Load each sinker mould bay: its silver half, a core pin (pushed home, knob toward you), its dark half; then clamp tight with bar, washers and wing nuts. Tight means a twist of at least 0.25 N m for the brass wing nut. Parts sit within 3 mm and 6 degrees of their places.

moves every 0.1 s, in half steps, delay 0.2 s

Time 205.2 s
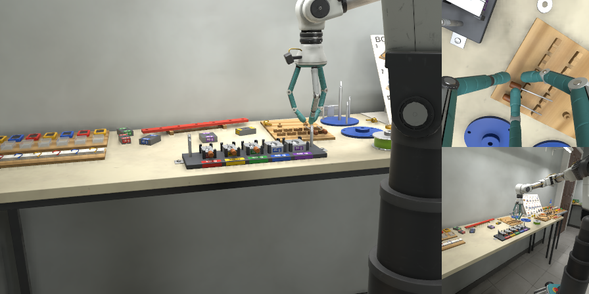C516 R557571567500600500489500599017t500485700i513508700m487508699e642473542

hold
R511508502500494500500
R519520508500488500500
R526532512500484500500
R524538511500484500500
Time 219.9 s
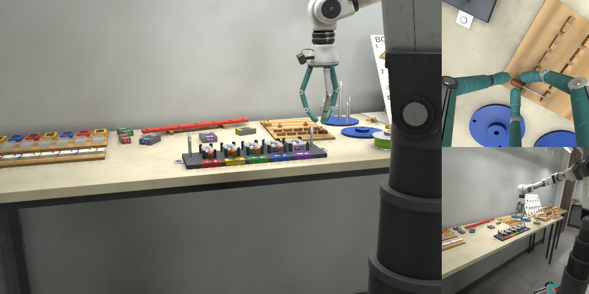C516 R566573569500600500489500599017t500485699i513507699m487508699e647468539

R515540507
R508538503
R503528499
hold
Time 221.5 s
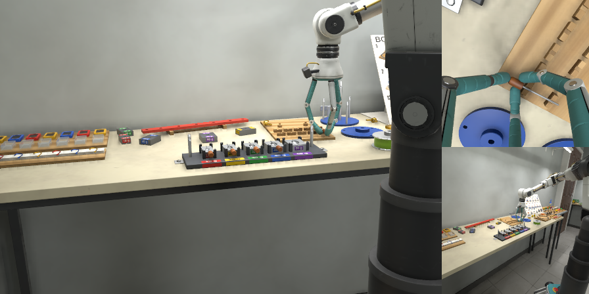C516 R569581571500600500488500599013t500485699i511506701m489505700e647470539

Rm507498498
Ri492498497m509498497
Ri491498497m509499497
hold
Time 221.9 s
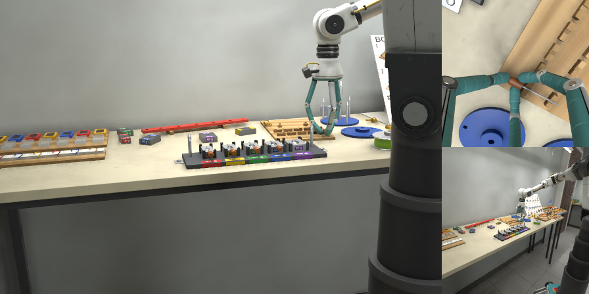C516 R569581571500600500488500599013t500485699i510505701m490505701e647470539

hold
R499472497
R498446492
R488422466
R477416433500498500500
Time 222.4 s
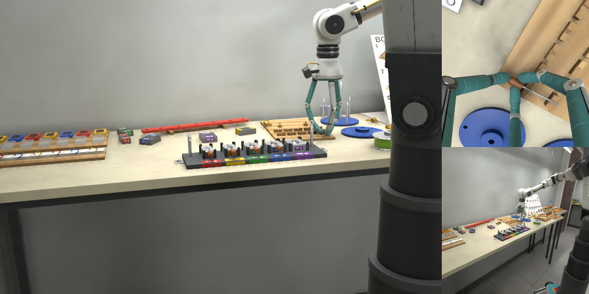C516 R569580571500600500488500599013t500485699i510505701m490505701e647469539

R461418398500496500500
R451424373
R446440355498496499500
R442456348498496499500
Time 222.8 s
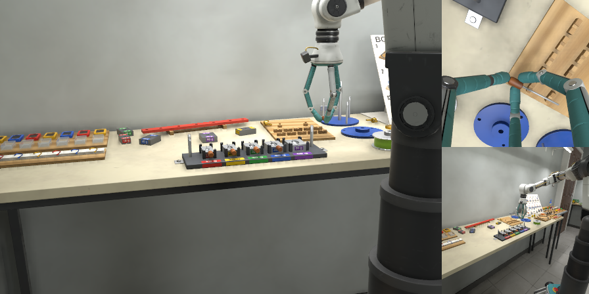C516 R565568562500600500487500599013t500485699i510505701m490505701e649466538

R436478349498496499500e458538520
R434494359500496500500e443546525
R447502394e451540521
R468506432500498500500
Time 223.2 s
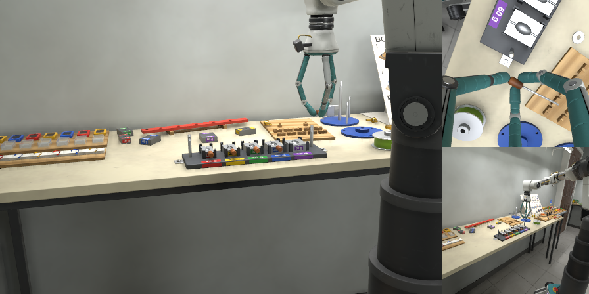C516 R556562539500600500485500599013t500485699i510505700m490505701e644471541

R485506461
R495508475
R497508479
R498508482
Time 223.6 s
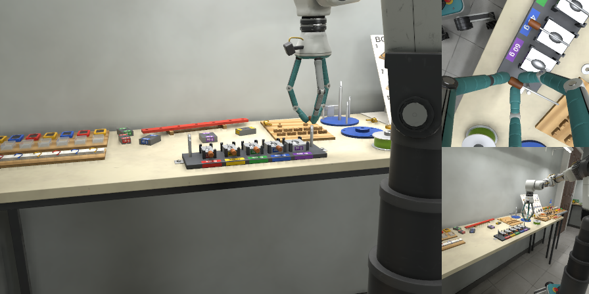C516 R551563528500600500484500599013t500485699i510505701m490505701e639475543

R498508482
R496508483
R498508482
R496508481
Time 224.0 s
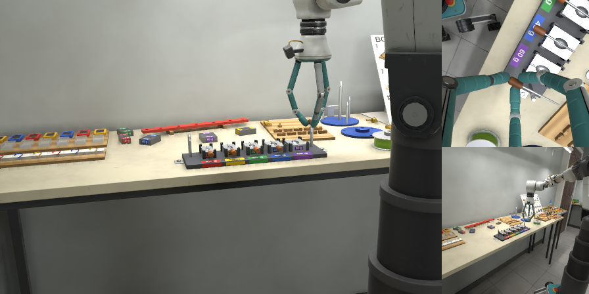C516 R550564526500600500484500599013t500485699i510505700m490505701e638476543

R496508481500498500500
R490508479500496500500e497532493
R488508478e501560484
R493508478e511588469
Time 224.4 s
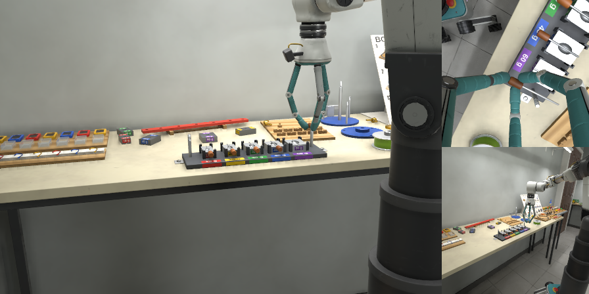C516 R549566523500600500483500599013t500485699i510505700m490505701e637479543

R498508482e517606456
R495506482502498501500e513622444
R493506481e507636431
R499508483502502501500e506644413
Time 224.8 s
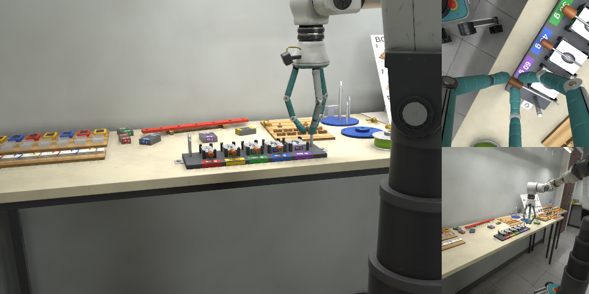C516 R548567521500600500481500598013t500485699i510505700m490505701e637494538

R509520487501504498500e510618418
R510540488e513576439
R508546488
hold
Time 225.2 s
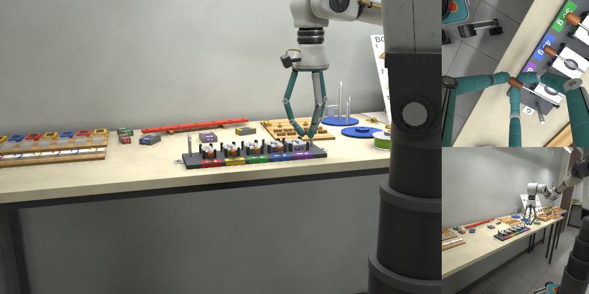C516 R548569518499600500482500598013t500485699i510505700m490505701e638514526

R499518494
hold
hold
hold
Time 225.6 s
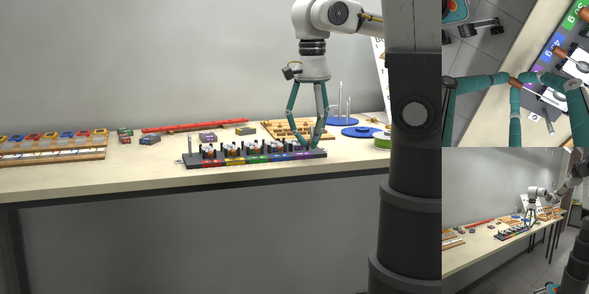C516 R548575518500600500482500598013t500485699i510505700m490505701e638516524

hold
hold
R489498510496502500500
R478498524489502498500e484486521
R476498537e481472533
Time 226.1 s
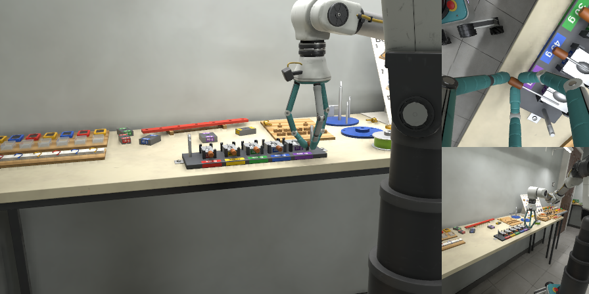C516 R548575518500600499483501598013t500485699i510505700m490505701e638516524

R480498542e488468533
R488498537e497474522
R493498529
R496500517
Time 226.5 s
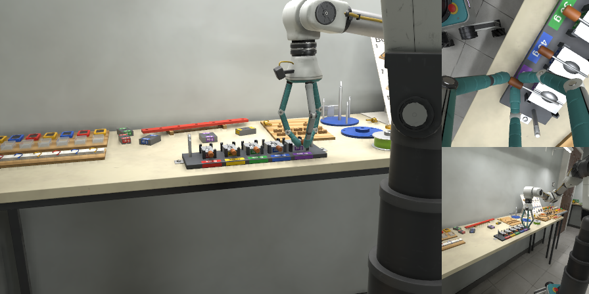C516 R545575523502600495483505598013t500485699i510505700m490505701e634513528

R497502508
R499504502
R501506498
R499506497
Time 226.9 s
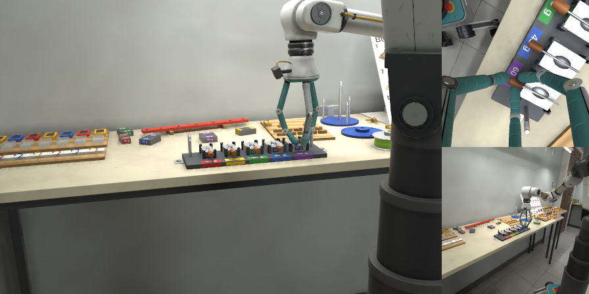C516 R544576526501600495483505598013t500485699i510505700m490505701e634513529

R499508497
R499506497
R499506497
R499504497
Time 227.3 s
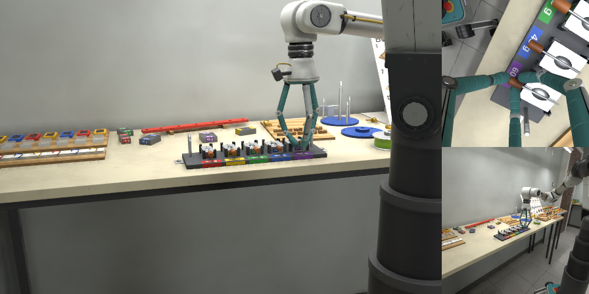C516 R544577526501600495483505598012t500485699i510505700m490505701e634513529

R499504497m506499498
hold
Rm506500498
Ri496500499m507501498
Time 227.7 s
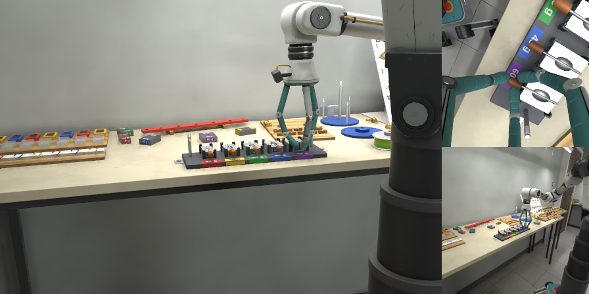C516 R544578526501600495483505598012t500484699i510504700m489504700e634513528

hold
Rm505501499
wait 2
R501500498
R501500496
R502500494
hold
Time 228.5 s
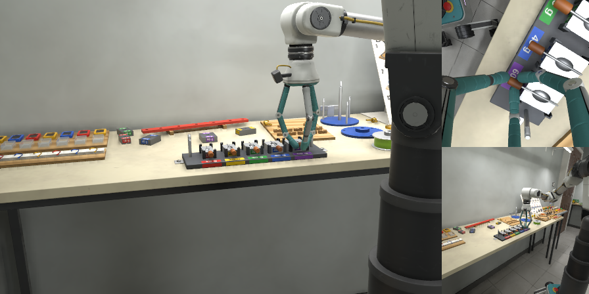C516 R544578526501600496483505598013t500484699i510504700m489504700e634513528

hold
hold
hold
Ri498500499m502500499
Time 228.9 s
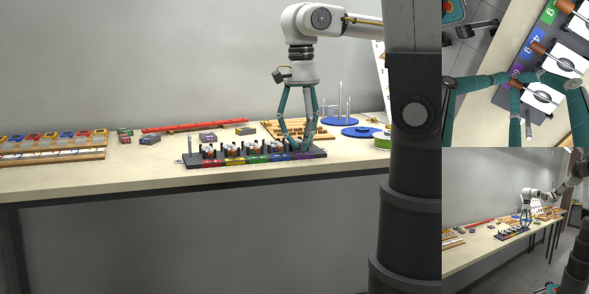C516 R544578525501600495483505598013t500485699i510505700m489505700e634513528

R500498500i500499500m500499500
Rt500499500i501500500m499500500
R500496500t500498500i501501500m499501500
R499492497t500497500i501502500m498502500
R499486497t500499500i501502500
R501476496504498501500t500501500i501502500
R502468494509498504500t500503500
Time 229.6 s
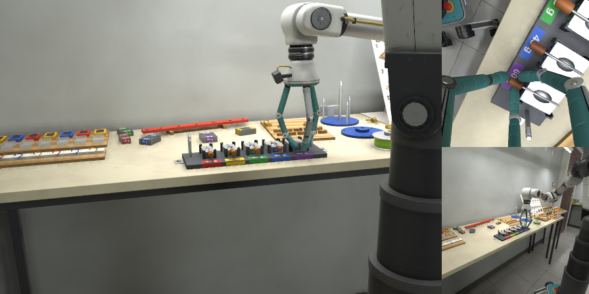C516 R544578525501600495483505598017t500482699i512505700m488505700e634513528

R502472494i501501500
R501482496506498502500i502502500m498502500
Rm499501499
Ri500501499
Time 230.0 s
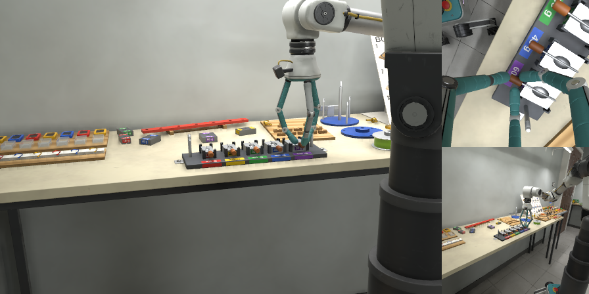C516 R544574525500600499482501598017t500485699i513506700m487507700e635512529

Rt500499500
hold
R500498500t500502500i498499500m503499500
R497496515t500504500i496498500m504498500
R494496534t500504500m504498500
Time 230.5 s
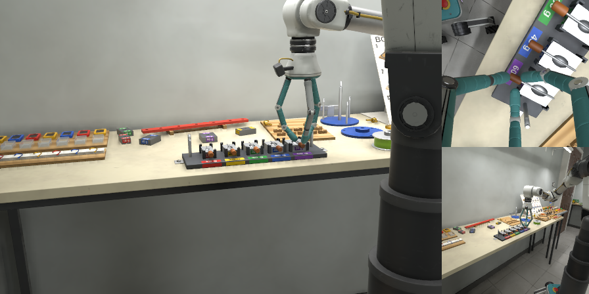C516 R544573525500600500482500598019t500484699i513508699m486507699e635512529

R492498549t500504500i496498500m504498500
R490502556t500504500i496498500m504498500
R491506547t500504500i496498500m504498500
R494508534t500504500i496498500m504498500
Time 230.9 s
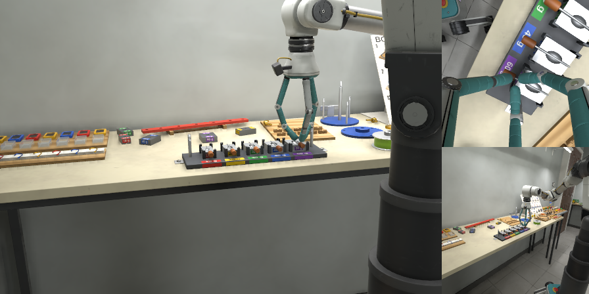C516 R544573531500600499482501598007t500490699i509505699m491505699e634511530

R495510518t500504500i496498500m504498500
R497510508t500505500i496498500m504498500
R499512502t500512495i485491493m515491493
R498514499t500506498i492495497m509495497
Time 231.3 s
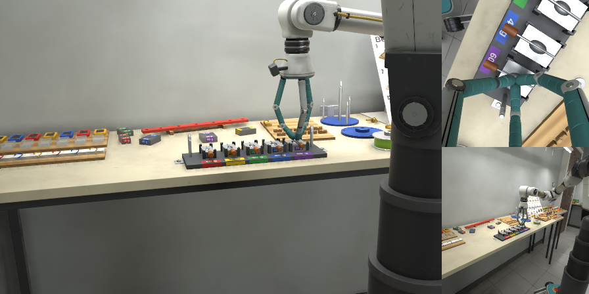C516 R543575536500600499482501598000t500494700i505504700m494503700e633511531

R499520497t500521491i474484486m527484486
R501524496t500515494i481488490m520488490
R501522498t500529486i463478477m538478476
Rt500543475i447468458m555468457
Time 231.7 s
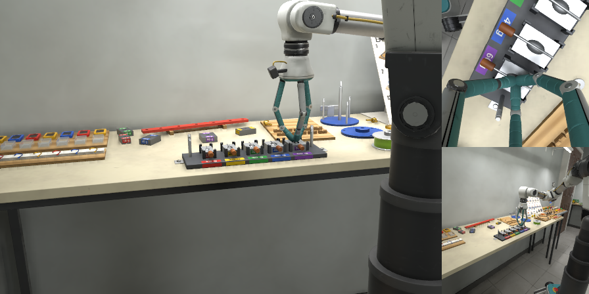C516 R542576537500600500482500598000t500497698i504503700m496503700e633511530

R501518498t500544473i445466454m557466453
Rt500543474i445466455m556467454
Rt500542475
Rt500541476
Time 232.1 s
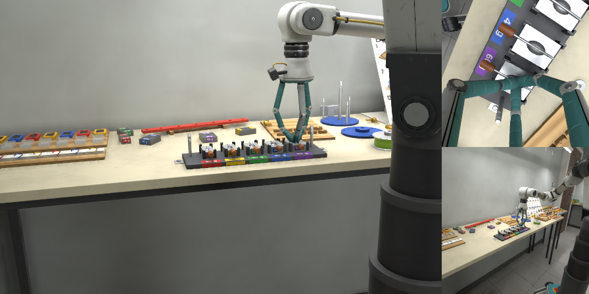C516 R542577537500600500482500598000t500500696i503504699m496503699e633512530

Ri446467456m555467455
R501508498t500529485i458474470m543474470
R499502497t500505498i486489491m515490491
R499492497t500487503i507502499m494503499
R501480496t500486503i510504500m491505500
R502458494
R499434497502498501500t500494502i505503502
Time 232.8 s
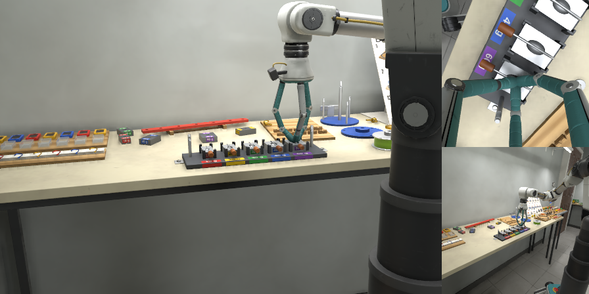C516 R542577537500600500482500598001t500494697i506504698m494504698e633511530

R493416510502486501500t500499501i502501501e493460529
R484412528500470500500t500501500e486440543
R472434554500446500500e473442545
R461462575500426500500
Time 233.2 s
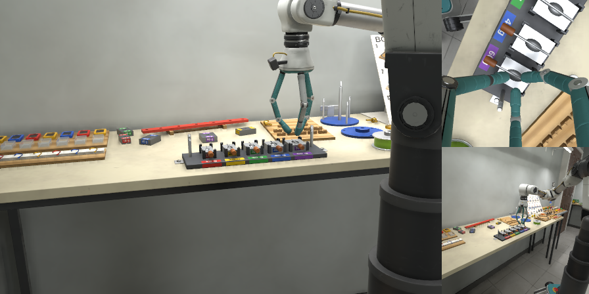C516 R542568538500600500479500598018t500484700i513508700m487508699e632507534

R456490590500410500500
R452506595500404500500
R452512600500400500500
R451516602502400501500
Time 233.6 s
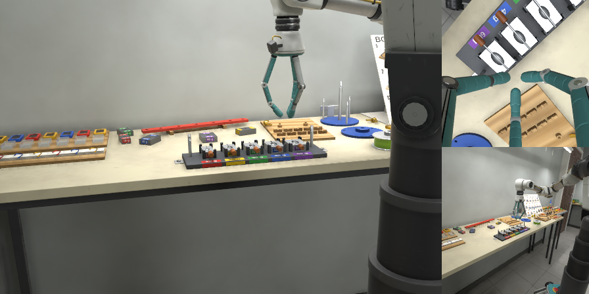C516 R536562549500600500444500583018t500485699i513508700m487508699e625502539

R451516602502398501500
R451516602502398501500
R451516602502398501500
R452516600502398501500
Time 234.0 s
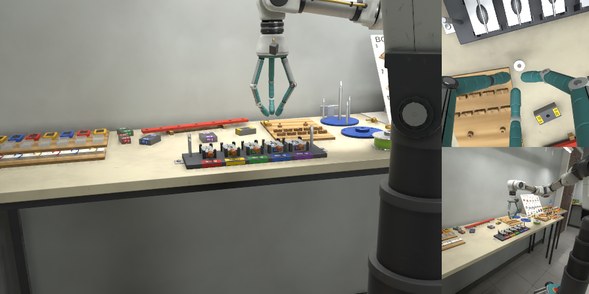C516 R529565565500600499410500543018t500485699i513508700m487508699e615502542

R451516597502400501500
R455514592502406501500
R460510579502418501500
R470508561503434502500
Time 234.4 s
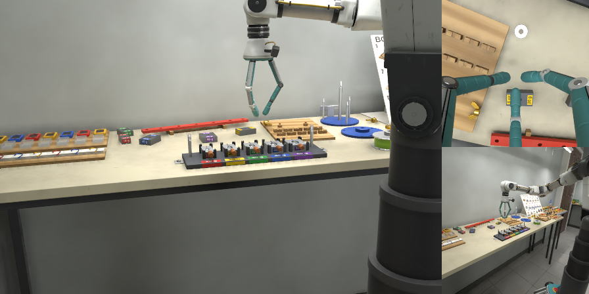C516 R521568580500600499400500492018t500485699i513508700m487508699e603501544

R482502538503458502500
R492500519
hold
hold
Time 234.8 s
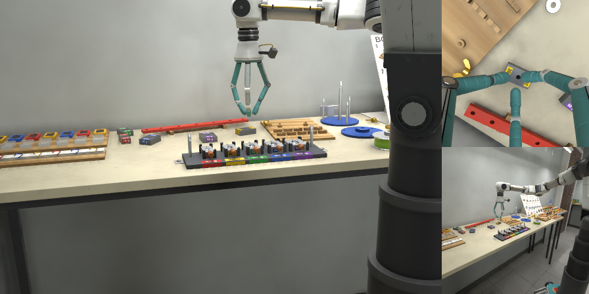C516 R516569590500600499409499459018t500485699i513508700m487508699e597499545

hold
hold
R501516496501498498500t500497500i502501500m497501500
R501532496t500491500i507504500m492504500
R499550494t500488500i510506500m489506500
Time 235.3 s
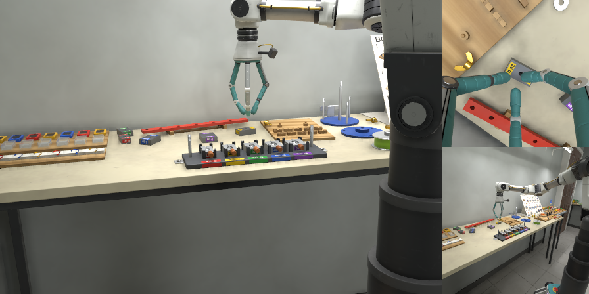C516 R516569591500600500410500457018t500485699i513508700m487508699e597499545

R501554496500498500500t500491500
R501554496
R499546497
R499532497i501500500
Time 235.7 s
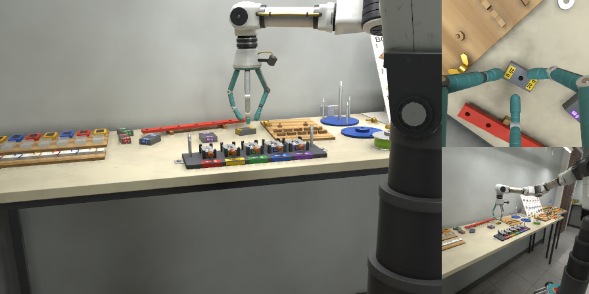C516 R516577591500600500410500456042t500473699i523514700m476514699e596502544

R499518497
hold
hold
hold
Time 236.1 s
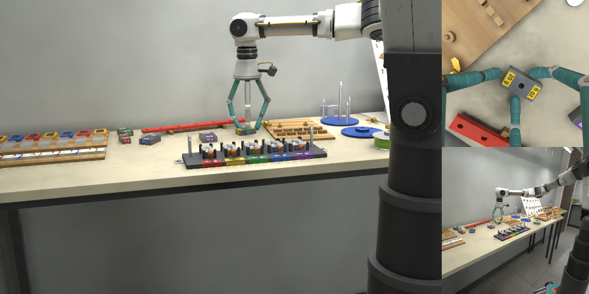C516 R516582591500600500410500456043t500472699i524514700m476514699e595504543

hold
Rt500505500i495497500m504498500
hold
Rt500505500i495497500
Rt500505500i495497500m504498500
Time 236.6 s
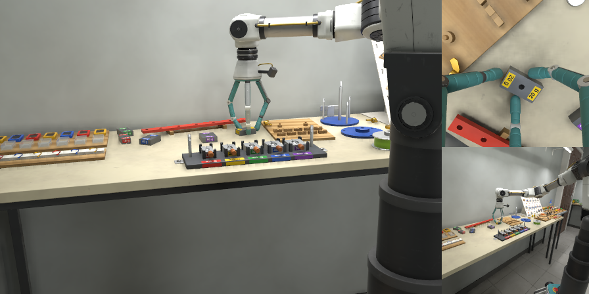C516 R516583591500600500410500456036t500476699i521512700m479512699e595504543

Rt500501500i499500500
Rt500502499i496498498m503498499
Rt500506498i490495496m508495497
Rt500508498i488494496m509495497
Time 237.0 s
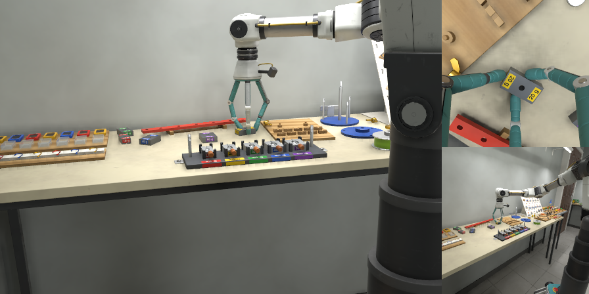C516 R516583591500600500410500456033t500478699i520511700m479512700e595504543

Ri490495497m510496497
Rt500505498i490495497
Ri489495497m511496497
hold
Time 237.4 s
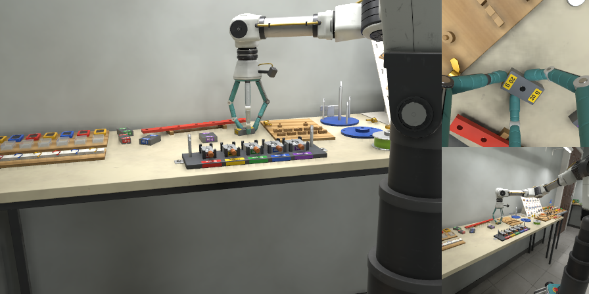C516 R516583591500600500410500456029t500481699i518510699m480511699e595504543

Rt500505499i488495497m512496497
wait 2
R502470497i487495496m513496496
R501442491500496500500
R491422463500478500500t500506498i486495496
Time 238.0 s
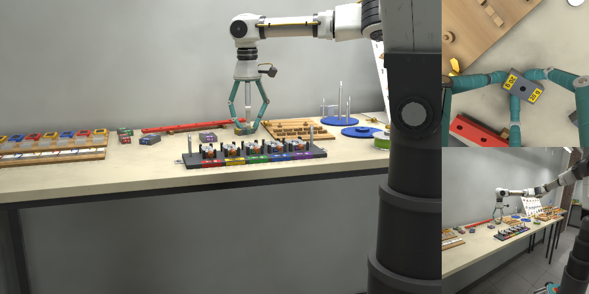C516 R516583591500600500410500456029t500481698i518510699m480511699e595504543

R481418426500456500500m514495496
R471432383500430500500i485495495
R465448356500412500500t500506498i484494495m515495495
R460468338500400500500e506496502
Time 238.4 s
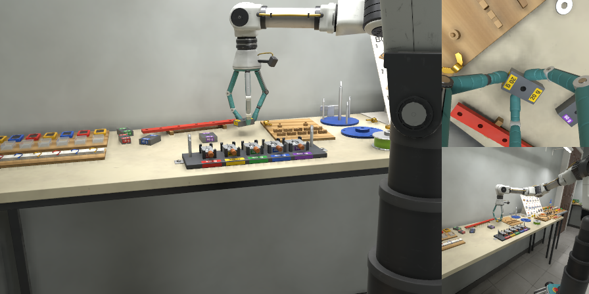C516 R514572585500600500416500445029t500482698i518510699m480511699e598501544

R459480332500394500500t500506499m516495495
R458490330498394499500
R457494331498394499500i484495495
R460498338498398499500
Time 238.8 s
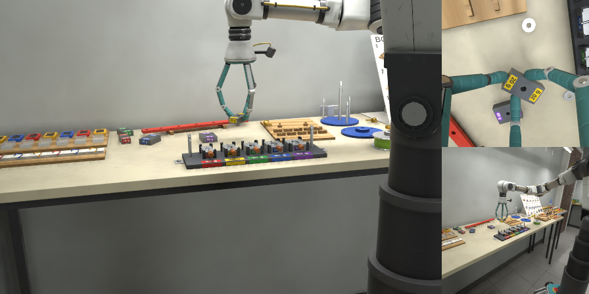C516 R508567561500600501455501411029t500482698i518510699m481511699e598501544

R462504353498408499500
R474522393500434500500
R484538433499460502500
R495536468
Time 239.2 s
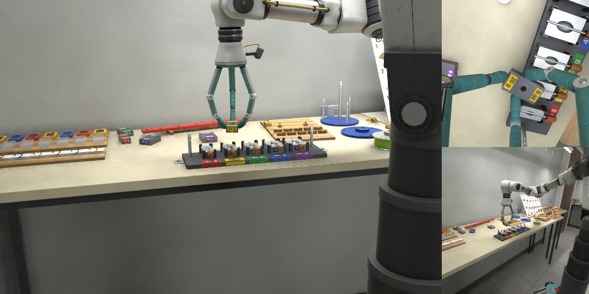C516 R502568537500600500506500400028t500482698i518510699m481511699e592504543

R497522486497492501500
R500508496
Rt500505498i484496495
hold
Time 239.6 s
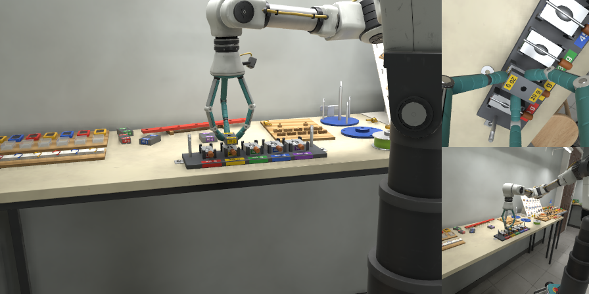C516 R501573532500600500518500402028t500482698i518510699m481511699e591506542

hold
hold
hold
R498502499497500498500t500504499m516496495
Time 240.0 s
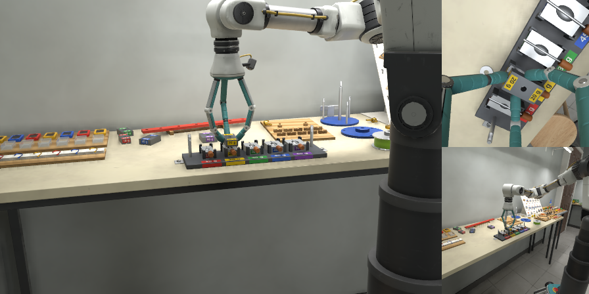C516 R501573532500600499519499402029t500482698i518511699m481511699e592506542

R499504502493498496500
R497506501491498496500
R497506501i483496495
R498506499
R501506498500500500500
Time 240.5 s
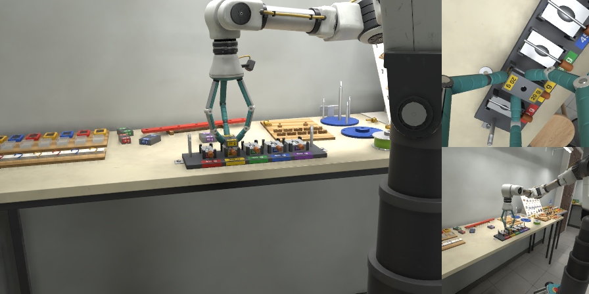C516 R501574532502600496519496402029t500482698i518511699m481512699e591506541

R501508496t500503500
R501508496
hold
hold
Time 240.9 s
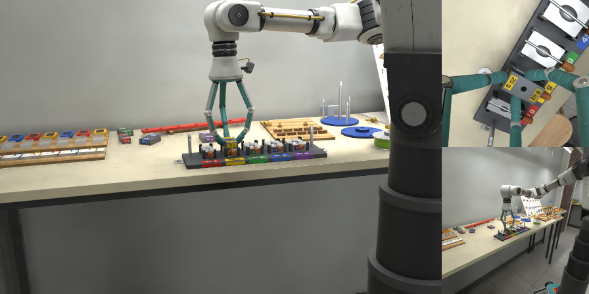C516 R500575532502600495519495402029t500482698i518511699m481512699e591506541

hold
Rt500502500i491498498m508498498
R501498498t500501500i500500501m500500501
R501496498t500499500i501501500m499500500
R501494498t500498500i501501500m499501500
R499486497t500497499i501501499m499501499
R499478497t500498500i501501500
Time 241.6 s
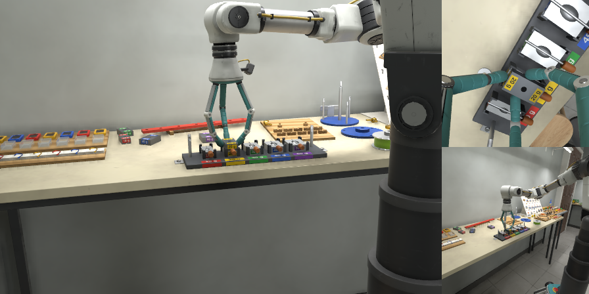C516 R501576532502600495519495402032t500480699i520512700m478512699e591506541

R499468497m499501500
R500462500m500501500
R496458514t500498500i501500500m501500500
R488458533t500497501
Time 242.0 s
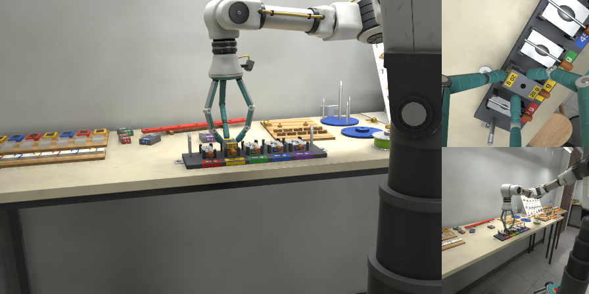C516 R500572532502600495519495402035t500478699i521512700m478513699e590505542

R475468567502498501500m500499501
R463482600504498501500
R455492628t500499500
R452500640506498502500
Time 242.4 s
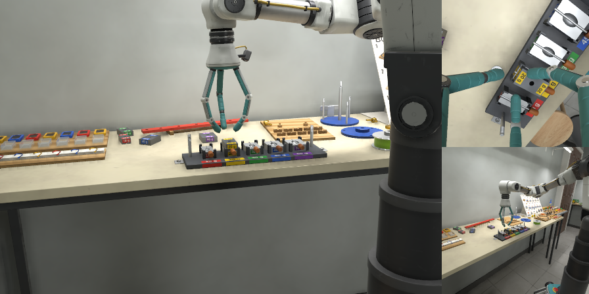C516 R497567540502600496520496402038t500475700i522512700m478513700e588502543

R451504642505498503500
R454508637507498504500
R462510618
R469508592
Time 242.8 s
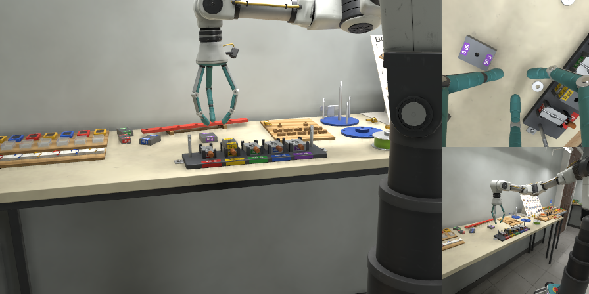C516 R490568562501600498521497402038t500474700i522512700m478513700e579498543

R481504559
hold
hold
hold
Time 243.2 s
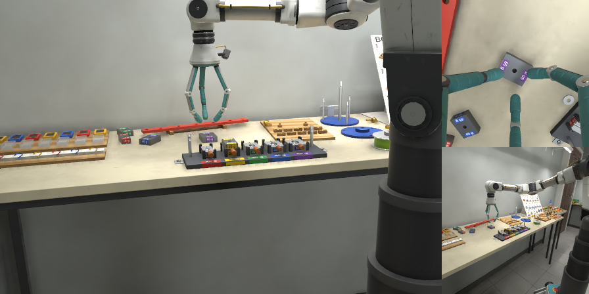C516 R486570575500600499521499402038t500474700i522512700m478513700e572496542

hold
hold
R501516496502498501500t500495500i505503500m496503500
R502532494502496501500t500491500i508505500m492505500
R502548494t500492500
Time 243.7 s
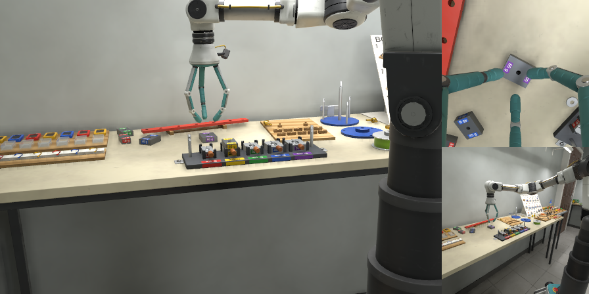C516 R486570575500600500521500402041t500473700i523513700m477513700e572497542

R502552494500496500500
R501552496
R502548497
R501534498
